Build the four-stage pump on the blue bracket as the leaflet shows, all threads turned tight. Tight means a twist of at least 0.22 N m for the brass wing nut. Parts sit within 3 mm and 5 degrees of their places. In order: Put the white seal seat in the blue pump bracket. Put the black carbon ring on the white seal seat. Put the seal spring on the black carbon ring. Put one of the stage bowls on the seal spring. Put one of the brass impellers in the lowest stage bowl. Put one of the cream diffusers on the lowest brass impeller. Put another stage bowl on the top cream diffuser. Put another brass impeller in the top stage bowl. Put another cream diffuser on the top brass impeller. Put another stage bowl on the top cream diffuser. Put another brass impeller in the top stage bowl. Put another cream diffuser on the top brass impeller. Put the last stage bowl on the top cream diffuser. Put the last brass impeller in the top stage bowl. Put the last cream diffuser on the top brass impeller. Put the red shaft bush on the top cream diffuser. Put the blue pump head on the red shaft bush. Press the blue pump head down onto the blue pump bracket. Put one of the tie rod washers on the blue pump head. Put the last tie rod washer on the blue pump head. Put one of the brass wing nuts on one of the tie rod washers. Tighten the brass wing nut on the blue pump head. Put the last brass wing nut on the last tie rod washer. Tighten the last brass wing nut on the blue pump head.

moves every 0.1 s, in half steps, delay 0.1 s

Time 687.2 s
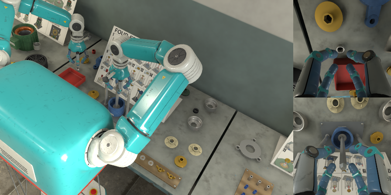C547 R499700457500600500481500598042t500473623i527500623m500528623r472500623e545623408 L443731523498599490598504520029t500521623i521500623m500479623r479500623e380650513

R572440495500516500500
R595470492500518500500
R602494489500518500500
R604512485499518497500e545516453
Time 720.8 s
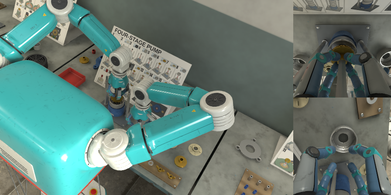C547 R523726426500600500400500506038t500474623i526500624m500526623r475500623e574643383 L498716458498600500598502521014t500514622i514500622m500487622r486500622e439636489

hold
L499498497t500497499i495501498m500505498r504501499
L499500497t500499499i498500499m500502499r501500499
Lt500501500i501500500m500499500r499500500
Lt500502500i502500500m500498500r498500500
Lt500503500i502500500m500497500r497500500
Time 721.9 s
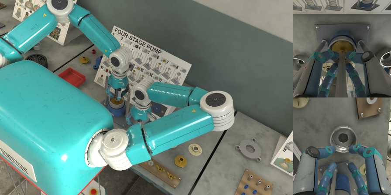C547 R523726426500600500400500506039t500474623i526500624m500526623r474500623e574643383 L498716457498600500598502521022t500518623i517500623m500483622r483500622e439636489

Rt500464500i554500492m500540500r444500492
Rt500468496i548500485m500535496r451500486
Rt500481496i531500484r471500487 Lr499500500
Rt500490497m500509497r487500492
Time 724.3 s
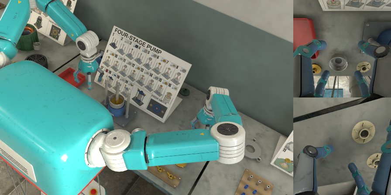C547 R594728427500600500400500504042t500471623i596500608m500526623r404500608e579651361 L464718477500600500598500520081t500547623i547500624m500453623r453500623e405634506

R521512501502498501500t500505499i499500501m500496499r501500501 L490534503
R509504499t500506499i497500503m500496499r505500504 L496514500
R503498499501500498500t500501501i502500499m500504501r499500500
Rt500500502
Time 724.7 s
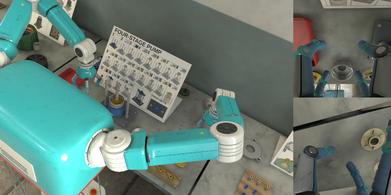C547 R600731428499600500400499503032t500475622i595500610m500520621r406500610e580653363 L461727478500600500598500520081t500547623i547500624m500453623r453500623e406638508

R498496499t500499501
B496500500
B483500500
B469500500
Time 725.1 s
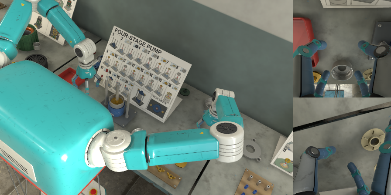C547 R599731428500600500400500504037t500475623i596500609m500525623r404500609e580653362 L461727478500600499598500520081t500547623i547500624m500453623r453500623e405638508

B460500500
B460500501
B469500501
B484500501
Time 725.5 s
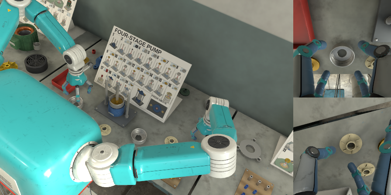C547 R590730415501600500400501504037t500475623i596500609m500525623r404500608e571653349 L452727465500600500598500520081t500547623i547500624m500453623r453500623e397638495

hold
hold
hold
hold
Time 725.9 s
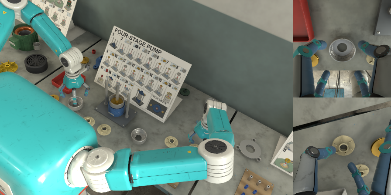C547 R589731412500600500400500504037t500475623i596500609m500525623r404500608e569653346 L450727462500600500598500520081t500547623i547500624m500453623r453500623e395638492

hold
hold
R499522497 B500500500
R498544495
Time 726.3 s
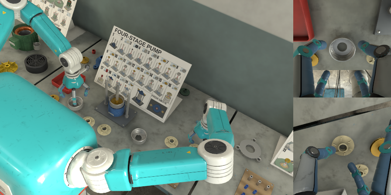C547 R588731412500600500400500504037t500475623i596500609m500525623r404500608e569653346 L450727462500600500598500520081t500547623i547500624m500453623r453500623e395638492

R498548495
R498538499t500503500m500496500
R498526499t500508500m500492500
R498516499t500503499i499500501m500495498r502500502
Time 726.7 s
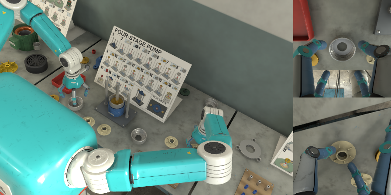C547 R588741411500600500400500504034t500476623i596500609m500524623r404500608e570658348 L450727462500600500598500520081t500547623i547500624m500453623r453500623e394638492

R500508500t500502500i500500499m500498500r499500500
R500502500t500504501m500496501
Rt500502501m500498501
Rt500503501m500499501
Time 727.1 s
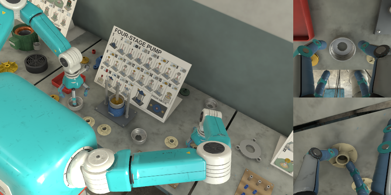C547 R588742412501600500400501504025t500481623i594500610m500519622r404500608e570658348 L450727462500600500598500520081t500547623i547500624m500453623r453500623e394638492

R499504497499500502500t500502498i502500498m500496498r501500500
Rt500503498i500500499m500494497r502500502
Rt500505498i499500501m500492497r504500503
R498498499i498500501r503500502
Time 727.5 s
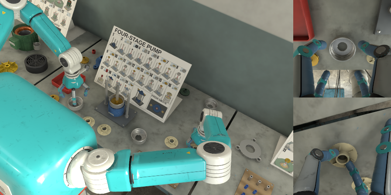C547 R588742412500600500400500504023t500482622i592500612m500518623r407500611e570658348 L450727462500600500598500520081t500547623i547500624m500453623r453500623e394638492

R487474506500506500500i499500501r503500502
R471446515500512500500i499500501r505500503
R450428526500522500500i497500502r506500504e492462505
R430428534500532500500i499500501r506500504e490460516
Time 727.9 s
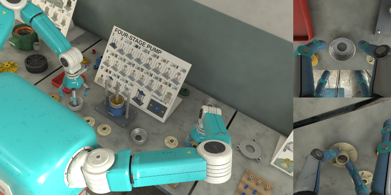C547 R586737413500600500400500508022t500482623i590500614m500518623r411500614e569656348 L450727462500600500598500520081t500547623i547500624m500453623r453500623e394639492

R420432539500536500500e489464524
R417432540499538502500i499500501e488464527
R417434540499538502500i499500500e486466533
R416434542500538500500e483464534
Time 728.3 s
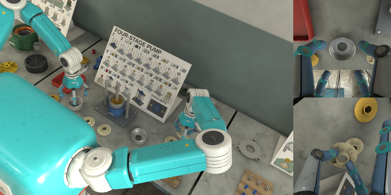C547 R570723421500600500406500533022t500482623i589500615m500518623r417500618e567648352 L450727462500600500598500520081t500547623i547500624m500453623r453500623e394638492

R416436542500538500500e480466542
R416434542499538502500e477464545
R417436540499536502500e472462547
R416436542500536500500e469464548
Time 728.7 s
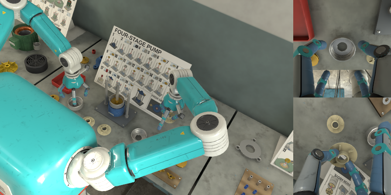C547 R550708432500600500420500560022t500482623i585500618m500518623r417500618e561638363 L450727462500600500598500520081t500547623i547500624m500453623r453500623e395638492

R416436542500538500500e466468551
R416438542499538502500e460464551
R414442543499538502500
R412446542500538500500
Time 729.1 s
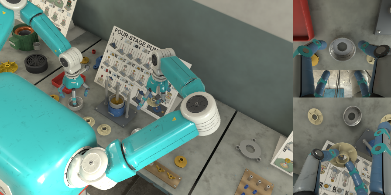C547 R534696440500600500437500578022t500482623i584500618m500518623r417500618e555632372 L450727462500600500598500520081t500547623i547500624m500453623r453500623e394639492

R408462543500538500500
R403482543500536500500e441478561
R406498542500534500500e439484561
R413506538502532501500e444492554
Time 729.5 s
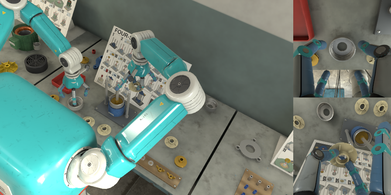C547 R512689451500600500464500593022t500482623i584500618m500518623r417500618e540625388 L450727462500600500598500520081t500547623i547500624m500453623r453500623e394638492

R432510528502524501500e454498543
R453510519500516500500
R473506509500510500500
hold
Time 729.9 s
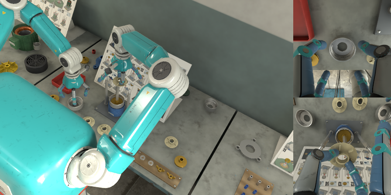C547 R500691457500600500479500598022t500482623i584500618m500518623r417500618e533625394 L450727462500600500598500520081t500547623i547500624m500453623r453500623e394639492

hold
hold
hold
hold
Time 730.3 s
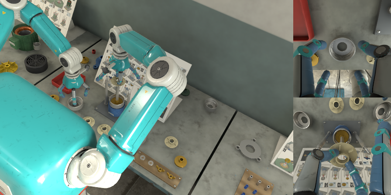C547 R499691457500600500481500598022t500482623i584500618m500518623r417500618e533625395 L450727462500600500598500520081t500547623i547500624m500453623r453500623e394639492

R501504498
R501514498
R498530499
R498544499
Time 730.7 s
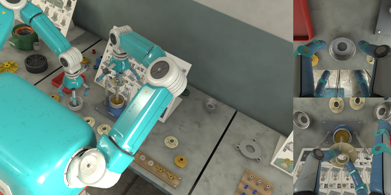C547 R499693457500600500480500598022t500482623i584500618m500518623r417500618e533626395 L450727462500600500598500520081t500547623i547500624m500453623r453500623e394639492

R499560497
R499568497e505526517
R498566499e501524515
R498554499
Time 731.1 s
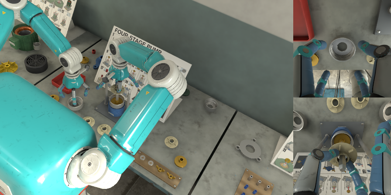C547 R499706457500600500480500598022t500482623i584500618m500518623r417500618e534631398 L450727462500600500598500520081t500547623i547500624m500453623r453500623e394638492

R499538497
R499522497
R499510497
hold
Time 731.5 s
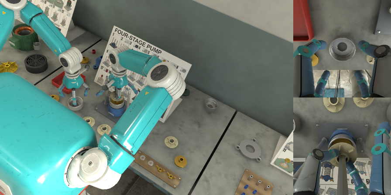C547 R499715457500600500480500598022t500482623i584500618m500518623r417500618e534635400 L450727462500600500598500520081t500547623i547500624m500453623r453500623e394639492

R500498500
hold
Rt500504498i504500498m500495498 L498502499
R499498497t500501499i501500499m500498499 L500520500
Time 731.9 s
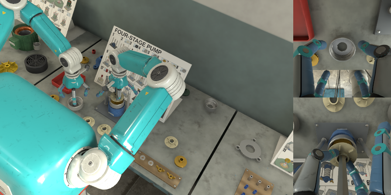C547 R499716457500600500480500598022t500482623i584500618m500518623r417500618e535635400 L450727462500600500598500520081t500547623i547500624m500453623r453500623e394639492

Rt500499500i499500500m500501500 L500540500
Rt500498500i498500502m500502500 L500542500
R500498500t500497500m500503500 L501534498t500496500i496500500m500504500r504500500
Rt500496500i499500501m500504500 L501524498t500492500i493500500m500506500r507500500
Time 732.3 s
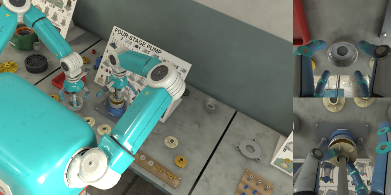C547 R499716457500600500480500598026t500481623i584500618m500520623r417500618e535635400 L450735462500600500598501520080t500547623i547500624m500453623r453500623e397644493

Rt500496500i503500498r496500497 L499514497t500496500
Ri508500494r491500494 L498506499t500498500i498500500m500503500r503500500
Ri508500494r490500493 L498502499t500495500i495500500m500505500r505500500
Ri508500494m500501500r492500494 Lt500497499i495500499m500504499
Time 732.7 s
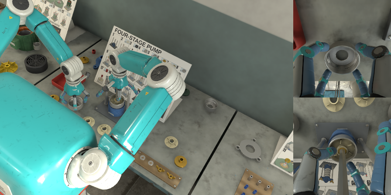C547 R499716457500600500480500598033t500477623i586500616m500523623r413500616e535636400 L450738462500600500598500520070t500542623i541500624m500459623r459500623e398646493

Ri506500495r495500496 Lt500493499i489500498m500510498r510500499
Rr496500497 Lt500493499i489500498m500510498r511500498
Ri502500498
hold
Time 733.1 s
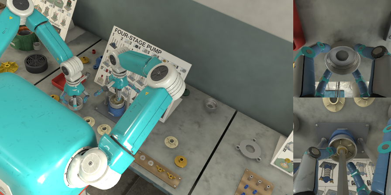C547 R499716457500600500480500598034t500476623i594500611m500524623r405500609e535636400 L450738462500600500598500520064t500539623i538500623m500462623r461500623e398646493

Rt500493502i499500500m500507502r503500502
Rt500477505i492500506m500523505r511500508
Rt500462503i485500510m500539503r518500512
Rt500462498i483500509m500541498r518500510
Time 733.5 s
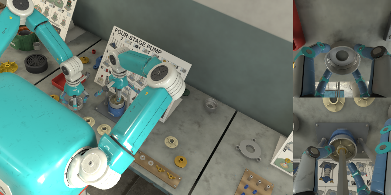C547 R499716457500600500480500598062t500461627i587500616m500537627r412500615e535636400 L450738462500600500598500520064t500539623i538500623m500462623r461500623e398646493

Rt500475496i488500505m500529495r511500505
Rt500485496i495500501
Rt500493498r501500499
Rm500502499
